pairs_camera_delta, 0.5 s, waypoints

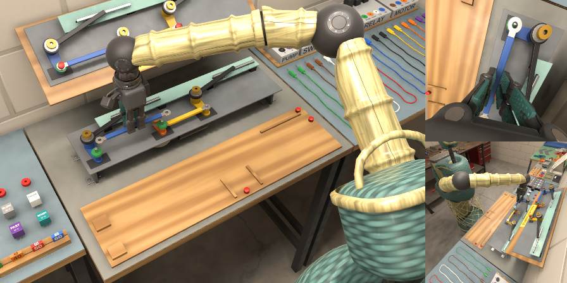R -211 -51 1303, -3 66 75, -53 -65 55, 12. Camera 1120, 3 -66 -75

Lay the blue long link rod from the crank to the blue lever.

position x=-15 y=+14 z=+13 rotation rx=+0.2 ry=-0.3 rz=+0.4 grip=-12
